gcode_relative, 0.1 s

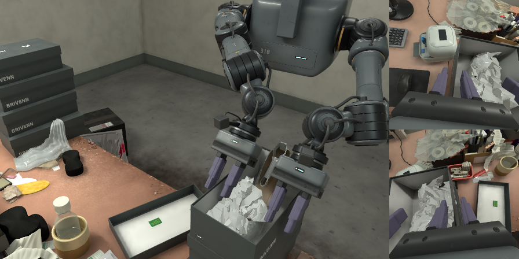R 742 79 253, 62 -10 -78, -15 -99 0, 32. L 762 226 251, 62 -9 -78, -15 -99 0, 32. Base. Camera 1241 308 729, -74 -44 -51, -52 86 2

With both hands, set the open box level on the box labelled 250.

T1 G91 G1 X-1.3 Y0.3 Z9.0 A-0.1 B-0.3 C0.0 S32.3
T2 G91 G1 X-1.1 Y-0.1 Z8.8 A-0.1 B-0.3 C-0.1 S32.2
